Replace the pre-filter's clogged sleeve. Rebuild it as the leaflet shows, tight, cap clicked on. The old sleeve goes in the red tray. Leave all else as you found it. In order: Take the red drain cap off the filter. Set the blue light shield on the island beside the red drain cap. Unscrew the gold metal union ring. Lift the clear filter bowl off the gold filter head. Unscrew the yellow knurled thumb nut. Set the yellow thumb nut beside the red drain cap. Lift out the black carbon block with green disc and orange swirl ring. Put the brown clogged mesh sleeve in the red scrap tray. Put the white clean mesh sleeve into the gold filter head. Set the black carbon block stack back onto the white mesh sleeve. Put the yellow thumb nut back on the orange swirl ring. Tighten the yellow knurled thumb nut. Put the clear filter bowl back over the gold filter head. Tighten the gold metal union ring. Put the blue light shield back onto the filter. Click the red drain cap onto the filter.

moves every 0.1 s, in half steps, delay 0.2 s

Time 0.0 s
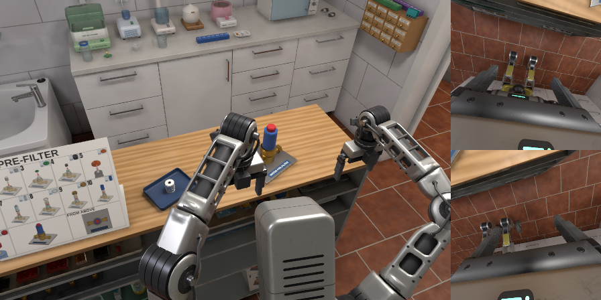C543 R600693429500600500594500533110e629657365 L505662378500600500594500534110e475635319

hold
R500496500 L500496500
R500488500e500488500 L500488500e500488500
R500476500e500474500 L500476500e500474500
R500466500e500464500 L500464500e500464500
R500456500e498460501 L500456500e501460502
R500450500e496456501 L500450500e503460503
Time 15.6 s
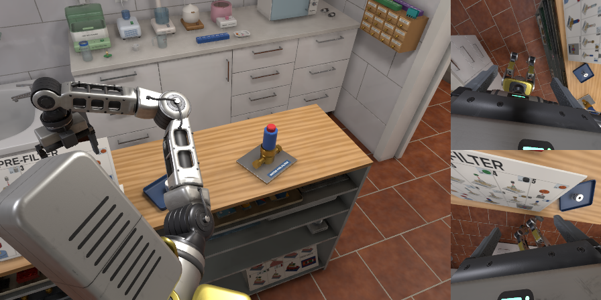C543 R401662411500600500576500565110e467631426 L394620323500600500526500597110e426593264

B504500424
B503500428
B503500433
B503500438
R498500501 B502499444
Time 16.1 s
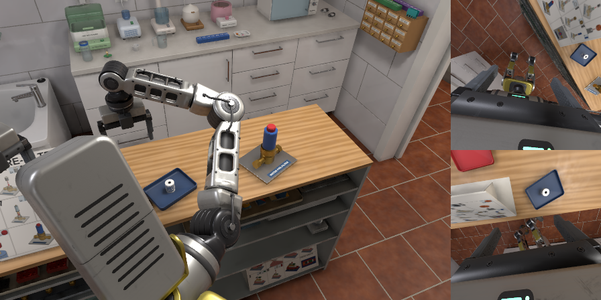C543 R434662430500600500592500540110e502631424 L402620347500600500553500585110e415593282

B502499452
B502500460
B501500469
R498500499 L498500499 B501500479
B500500489
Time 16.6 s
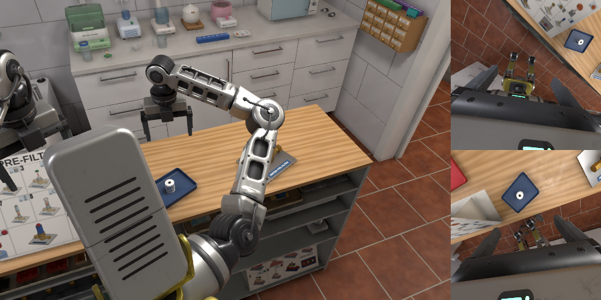C543 R460662436500600500598500520110e525631417 L412620362500600500569500572110e411593295

R496500499 L498500499 B501500493
B506500486
B512500471
R503502503 B518500456
L502500506 B523499444
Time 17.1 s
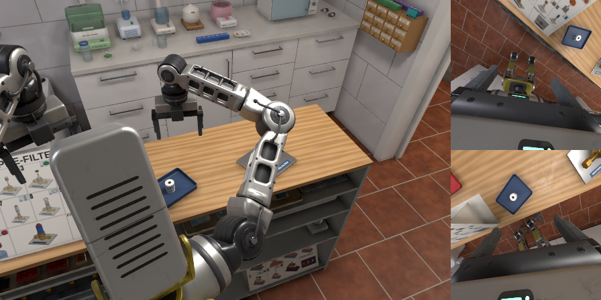C543 R466662437500600500599500514110e530630415 L414619366500600500573500568110e409593300

R502500501 L503500503 B526498436
B528498433
B527498434
B524499440
B520499450
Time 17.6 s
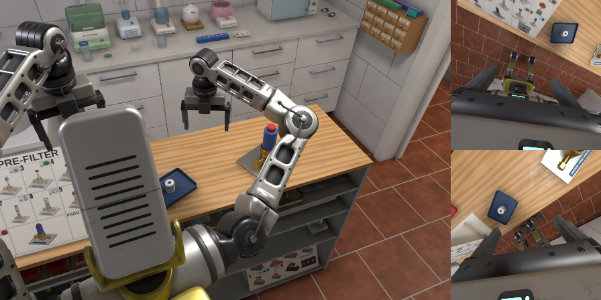C543 R488662446500600500600500493110e546631410 L421619388500600500586500550110e402593324

B515499463
B508500478
R498498499 L498500499
L497498495
R498500499
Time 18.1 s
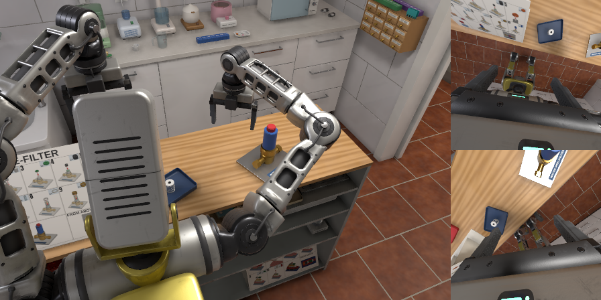C543 R506662450500600500597500476110e556631404 L430620404500600500594500535110e401593344

hold
hold
hold
R512504507
R528510519
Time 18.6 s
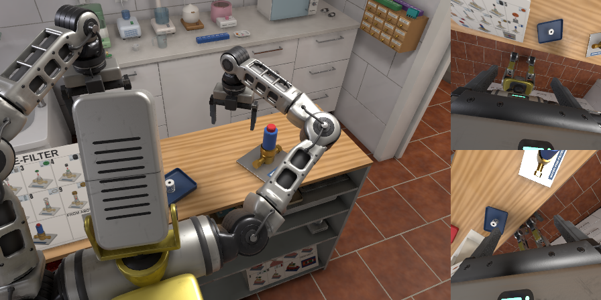C543 R505662450500600500597500476110e556631404 L429619403500600500594500535110e400593343

R551520536
R572528551
R582532559
R584532560e508514500
R584530558
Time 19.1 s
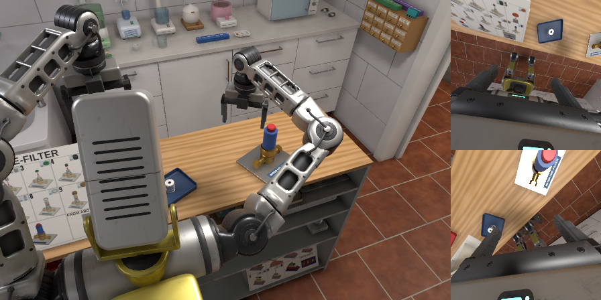C543 R516666457500600500597500476110e559635404 L429619403500600500594500535110e400593344

R579528553
R558522540
R534514526
R514504513
R503500505
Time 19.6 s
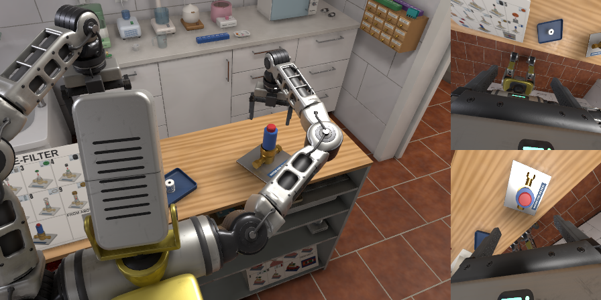C543 R537674471500600499597500476110e560639405 L430619403500600500594500535110e400593344

hold
R500500500
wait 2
R501512510
R503526520
R506546529
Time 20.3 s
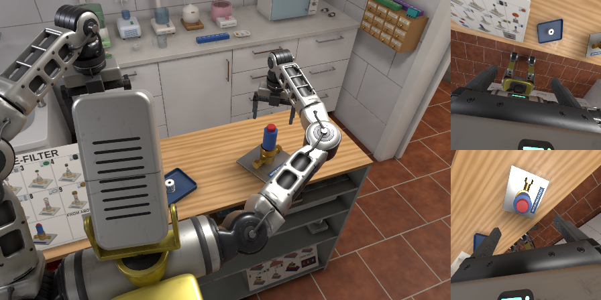C543 R539675473500600500597500476110e559639406 L429619403500600500594500535110e400593344

R505558534
R502556522
R500544508
R502526499
R500510500e501496498
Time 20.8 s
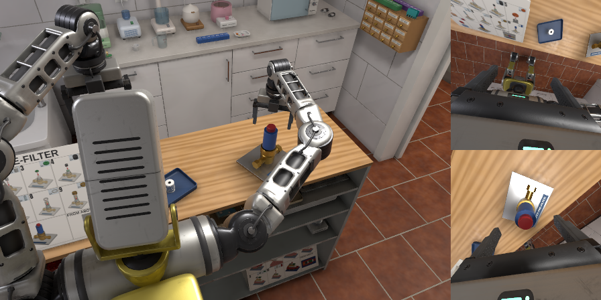C543 R540687479500600500597500476110e557643410 L429619403500600500594500535110e400593344

hold
hold
hold
R502500499500500500460
R500500500500500500460
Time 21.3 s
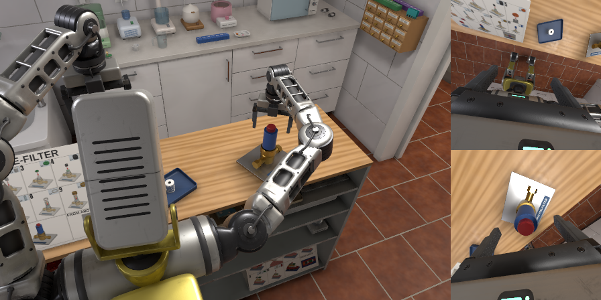C543 R540690480500600500597500476110e557643410 L429619403500600500594500535110e400593343

R499500498500500500460
R499500498500500500460
R500500500500500500460
R501500502500500500460
hold
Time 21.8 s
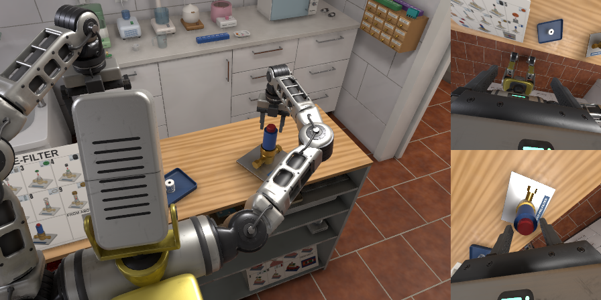C543 R540690479500600500597500476040e557643410 L429619403500600500594500535110e400593343

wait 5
R502496499
R502488499
R500480500
R500472500
R500480500
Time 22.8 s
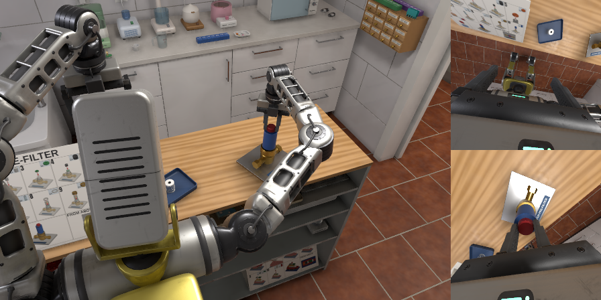C543 R540690479500600500597500476031e557643410 L429619403500600500594500535110e400593343

hold
hold
hold
R495488497
R486482493
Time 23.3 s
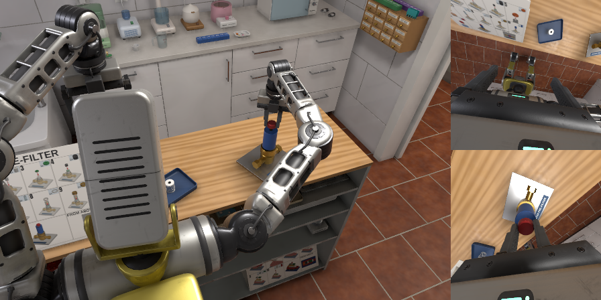C543 R540686479500600500597500476031e556642410 L429619403500600500594500535110e400593344

R461492486
R435510474
R415528467
R403542462e495498503
R400554460
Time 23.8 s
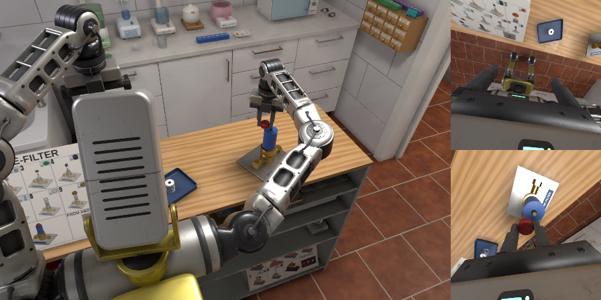C543 R532685476500600500597500476031e557641409 L429619403500600500594500535110e400593343

R407562463
R426570470
R447574479
R467578486
R481582493e492518510
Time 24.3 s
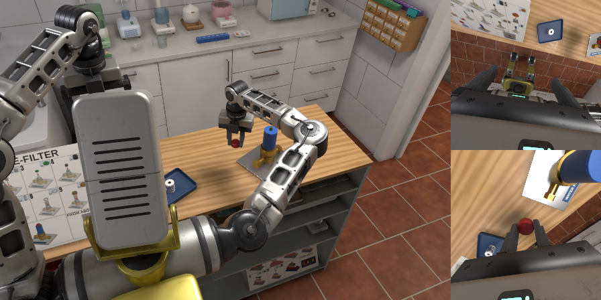C543 R507700467501600500597499476031e554643412 L429619403500600500594500535110e400593344

R491584498e490518511
R498584499
R502572499
R502554499
R500532500
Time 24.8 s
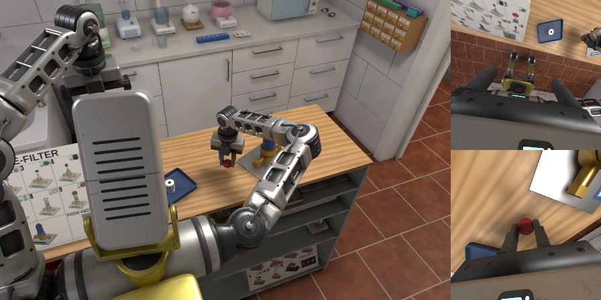C543 R502723465500600500597500476031e551649416 L429619403500600500594500535110e400593344

R500516500
R500506500
R500502500
hold
hold
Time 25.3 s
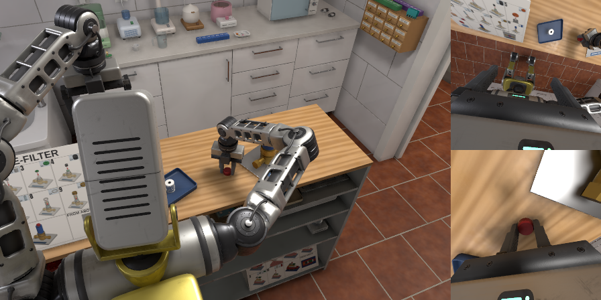C543 R502732465500600500597500476031e550652417 L429619403500600500594500535110e400593344

R500502500500500500527
hold
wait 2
R500492500
R500478500
R500456500
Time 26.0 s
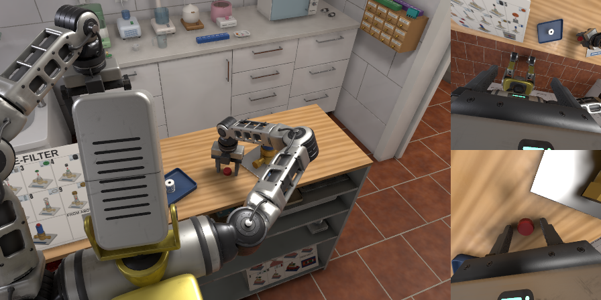C543 R502732465500600500597500476058e550653417 L429619403500600500594500535110e400593344

R500434500
R501418502
R502414501
R512414505
R521416509
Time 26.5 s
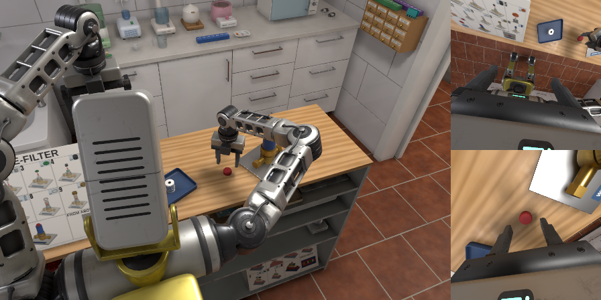C543 R502718465500600500597500476058e552649415 L429619403500600500594500535110e400593344

R537420515498500501517e510476485
R556424522
R572434528
R586446535
R593458537
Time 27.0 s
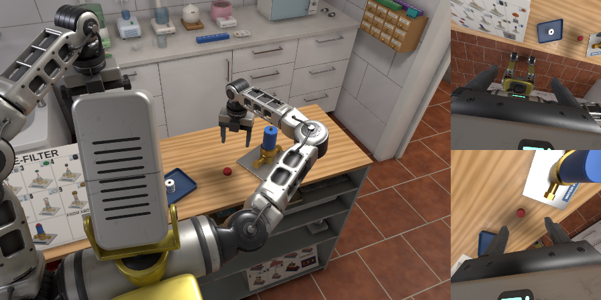C543 R510695468500600500597500476075e555643411 L429619403500600500594500535110e400593344

R593466537e501490496
R581478532
R563492525501500498500
R542510518
R522522511
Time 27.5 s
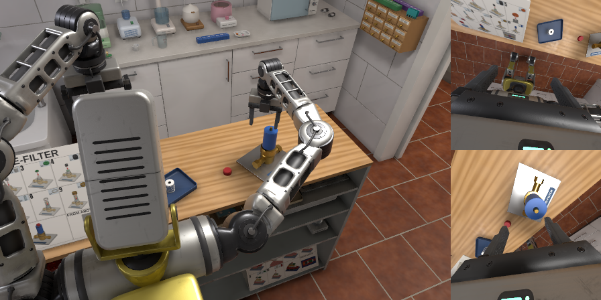C543 R534683477499600499597501476075e556641410 L429619403500600500594500535110e400593344

R507520504
R500510500
hold
hold
hold
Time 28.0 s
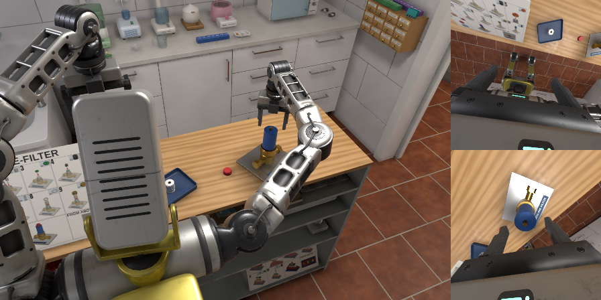C543 R540687479500600500597500476075e557643410 L429619403500600500594500535110e400593344

hold
R500516500
R500534500
R500544500
R500544500
R500530500
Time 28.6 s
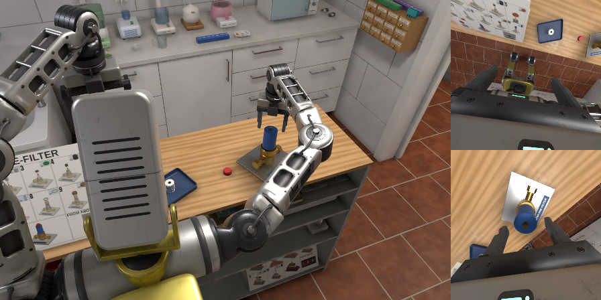C543 R540691479500600500597500476075e557644410 L429619403500600500594500535110e400593344

R500512500501500502470
R500502500
R500500500500500500500
hold
hold
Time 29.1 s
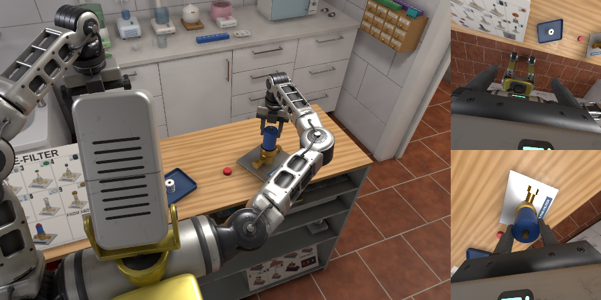C543 R540697479499600500597501476048e559647410 L429619403500600500594500535110e400593344

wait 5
R500496500
R500482500
R500464500
R500446500
R500434500e486470502
R500430500
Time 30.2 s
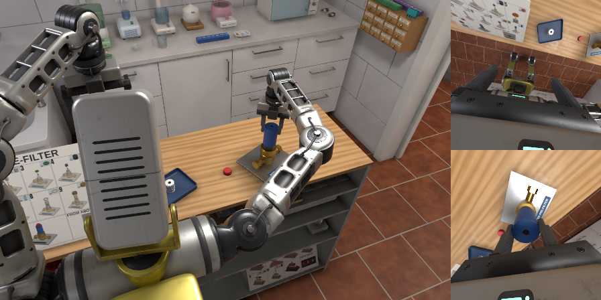C543 R540692479500600500597500476048e558646410 L429619403500600500594500535110e400593344

R498430501
R494438500
R485448498
R459470494
R430496492
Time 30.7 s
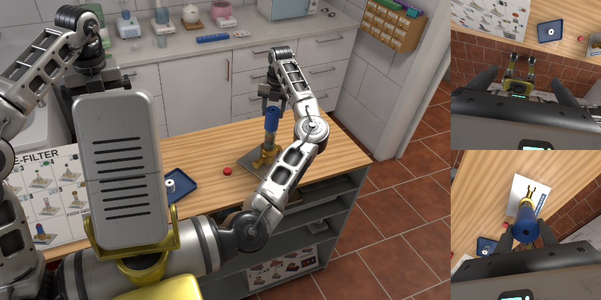C543 R539674479500600500597500476048e553638411 L429619403500600500594500535110e400593344

R404518489e482492509
R389530488e476494513
R384534485e470498518
R384536485e463500522
R384542485e455502525
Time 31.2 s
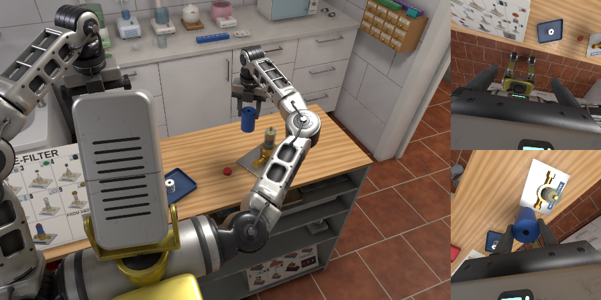C543 R516676477500600500597500476048e548636413 L429619403500600500594500535110e400593344

R391548488e451504526
R410558489
R431568491
R457576495
R477582498
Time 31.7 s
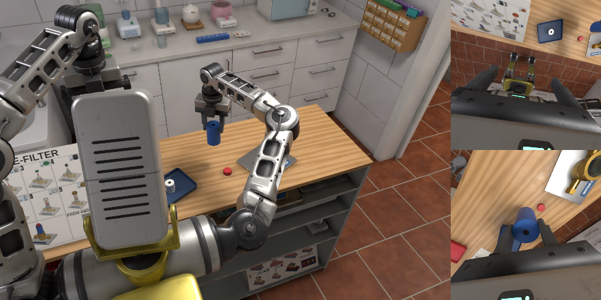C543 R487690474500600500597500476048e536637420 L429619403500600500594500535110e400593343

R490586501e496528509
R498584499
R499570498
R500556500
R501534502
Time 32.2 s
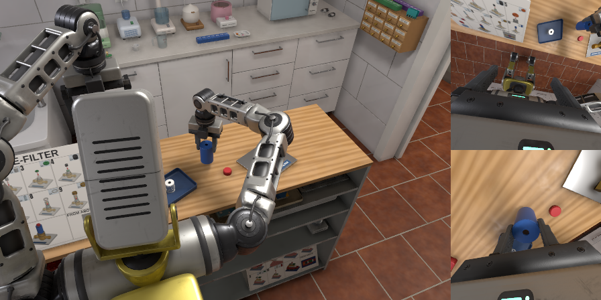C543 R482712474500600500597500476048e534645424 L429619403500600500594500535110e400593343

R500518500
R500506500
hold
hold
R500500500500500500510
R500500500500500500503
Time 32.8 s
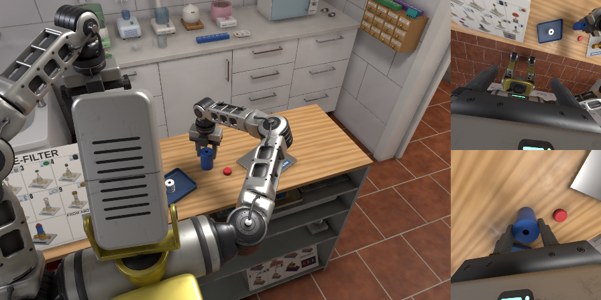C543 R482719474500600500597500476048e533649425 L429619403500600500594500535110e400593343

R502502499500500500517
hold
R500500500
hold
R500490500
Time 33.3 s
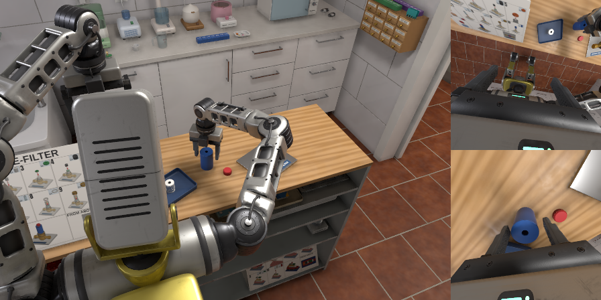C543 R482719474500600500597500476075e534649425 L429619403500600500594500535110e400593343

R500476500
R502458501500502500500
R507446502502506499500e504472493
R526450503510522497510
R552462507517542493500
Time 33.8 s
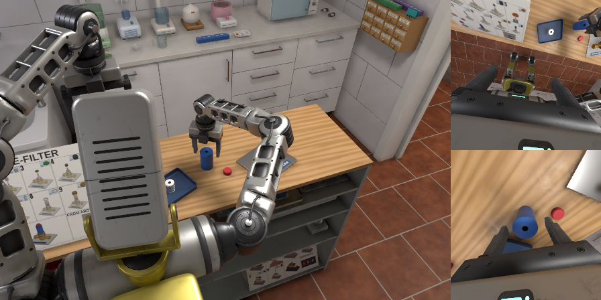C543 R483714474500600500597500476075e534647424 L429619403500600500594500535110e400593343

R569476509522556488500
R575486511523562486500
R577492510523564484500
R577494510521564480500
R579494510517564477500
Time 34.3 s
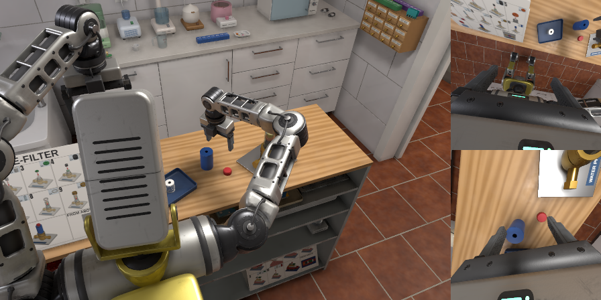C543 R497705475511598514579500439085e543641419 L429619403500600500594500535110e400593344

R579494508514564475500
R577494508512564474500
R577494508509564471500
R579496508504564470500
R576498506500562471500
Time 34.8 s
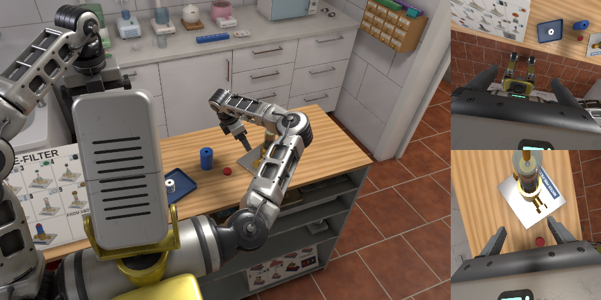C543 R519703478542590513529500404085e544640418 L429619403500600500594500535110e400593343

R570504506499558473500
R559512505498550478500
R542520503498534484500
R523528502498518492500
R508524500499506496500
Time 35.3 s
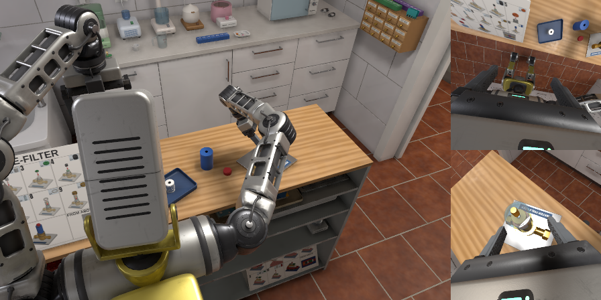C543 R539704479562576482473500404085e533646424 L429619403500600500594500535110e400593343

hold
R500502500
hold
hold
hold
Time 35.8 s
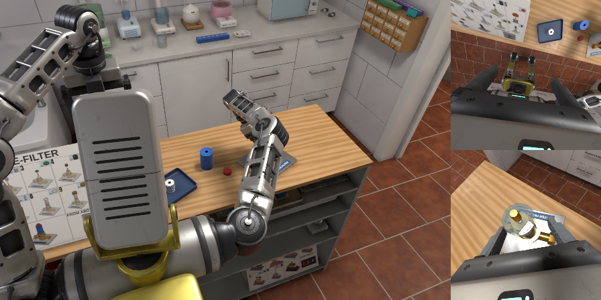C543 R542708479564573476465500406085e530651426 L429619403500600500594500535110e400593343

R501512502
R501526502500500500489
R500532500
R500530500
R500520500
R498510501500500500460
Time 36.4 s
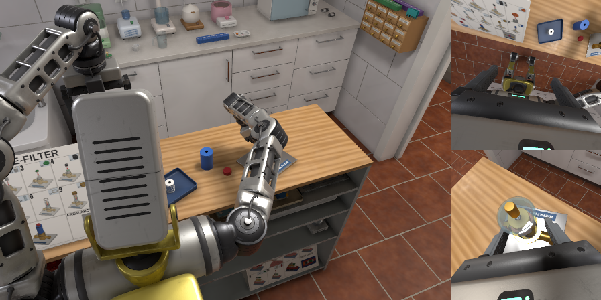C543 R542713479564573476465500406074e530653427 L429619403500600500594500535110e400593343

R498504501500500500460
R501502502500500500490
R501502502500500500490
R501502502500498500490
R501502502501490502500
R499502502501478502500
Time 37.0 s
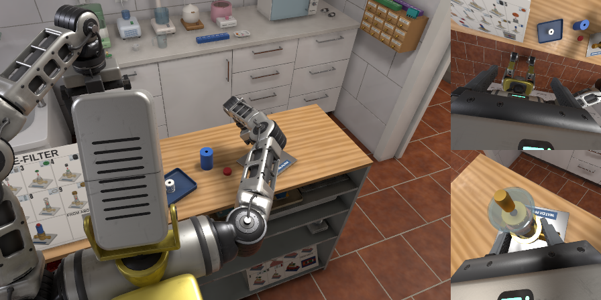C543 R542715479564573476465500406058e529655427 L429619403500600500594500535110e400593343

R501502502500460500500
R501502504501446502500e564488477
R501502504501434502500
R499502504501424502500e586502458
R499502504501420502500e594516448
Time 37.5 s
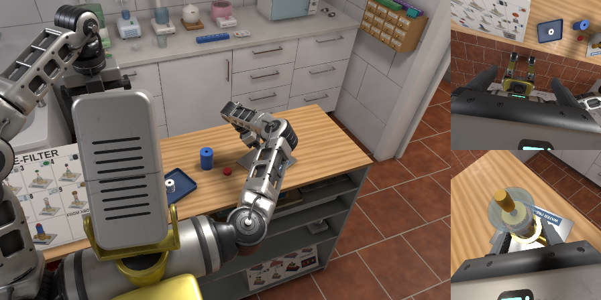C543 R542715479568573495493500400058e538651423 L429619403500600500594500535110e400593344

R499502504501420502500
R499502504501422502500
R497502503499422502500
R497502503499420502500e578536419
R496502501499420502500
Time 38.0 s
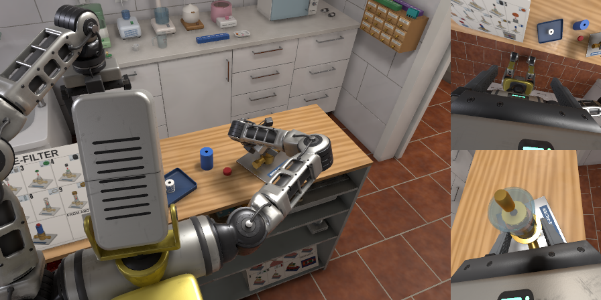C543 R541715481554573543562500422058e561654409 L429619403500600500594500535110e400593344

R496502501499422502500
R496502501501422502500
R498502499501428502500
R498502499499434502500
R498502499499438502500
